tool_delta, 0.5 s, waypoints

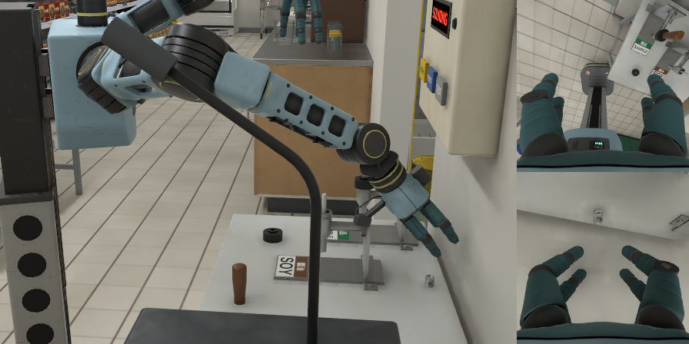R 303 456 1027, 62 78 12, -18 0 98, 49, tips 19 -32 131, 19 32 131, -19 33 131, -19 -33 131. L 91 161 1423, 0 100 0, 26 0 -96, 112, tips 19 66 131, 19 -66 131, -19 -66 131, -19 66 131. Base. Camera 548, 0 32 95, 100 0 0

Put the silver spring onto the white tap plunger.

R515496534500498500501t500501500i500500500m500500500r500500500 L499500500500500500500 B500500500
